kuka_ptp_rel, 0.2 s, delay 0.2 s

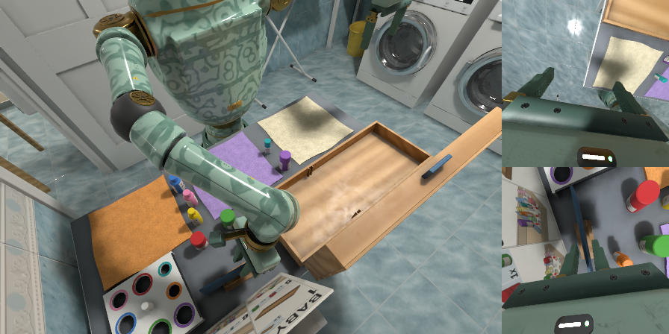R joints 101 15 -121 50 -119 100 -80, 629 -275 868, -4 -42 -91, -99 10 -1, 25. L joints 5 133 1 118 151 -80 45, 387 386 1072, 0 0 -100, 0 -100 0, 110. Torso joints 285. Base. Camera 771 -288 1422, -52 27 -81, 56 83 -8

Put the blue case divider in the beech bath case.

R: PTP_REL {A1 -0.57, A2 0.07, A3 0.02, A4 -0.34, A5 -0.02, A6 -0.58, A7 0.13}
R: GRIP(24.4)
